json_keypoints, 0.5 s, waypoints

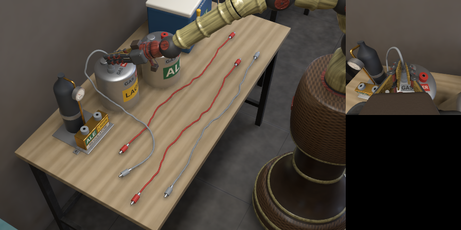R 932 197 280, 90 -3 -43, -3 -100 1, 13. Base. Camera 314 1349 1460, 19 -61 -77, -96 -29 -1
{"arm": {"points": [823.5, 200.6, 331.9, 932.2, 213.2, 279.9, 931.1, 179.9, 280.1]}, "base": [0.0, 0.0, 0.000]}

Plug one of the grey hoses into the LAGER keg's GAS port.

{"arm": {"points": [821.1, 196.8, 298.6, 926.9, 208.1, 240.7, 925.6, 174.7, 241.4]}, "base": [-0.6, 0.2, 0.000]}
